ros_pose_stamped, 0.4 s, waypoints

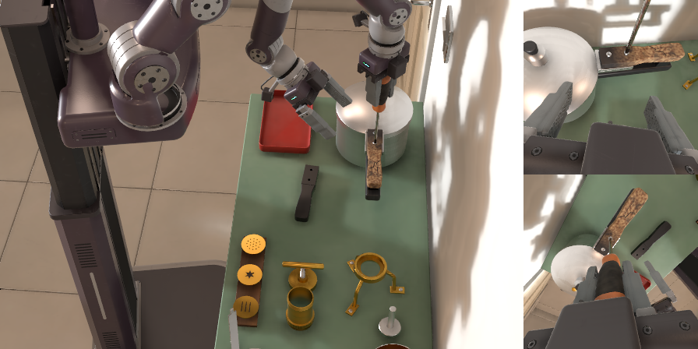R 509 -70 293, 0 0 -100, -82 -57 0, 30. L 434 -12 177, 66 -35 -67, -47 -88 -1, 94. Base. Camera 185 -1315 1534, 4 65 -76, 100 -9 -2
right_pose: {position: {x: 0.5095, y: -0.0696, z: 0.2928}, orientation: {x: 0.887, y: -0.462, z: 0.000, w: 0.002}}
right_gripper: {position: 0.0304}
left_pose: {position: {x: 0.4342, y: -0.0115, z: 0.1766}, orientation: {x: 0.887, y: -0.223, z: 0.394, w: 0.096}}
left_gripper: {position: 0.0940}
base: {forward: 0.0000, left: 0.0000, turn_left: 0.000}

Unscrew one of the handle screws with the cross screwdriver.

right_pose: {position: {x: 0.5067, y: -0.0708, z: 0.2910}, orientation: {x: 1.000, y: 0.001, z: -0.002, w: 0.000}}
right_gripper: {position: 0.0208}
left_pose: {position: {x: 0.4341, y: -0.0114, z: 0.1767}, orientation: {x: 0.887, y: -0.223, z: 0.394, w: 0.096}}
base: {forward: 0.0001, left: 0.0000, turn_left: 0.000}
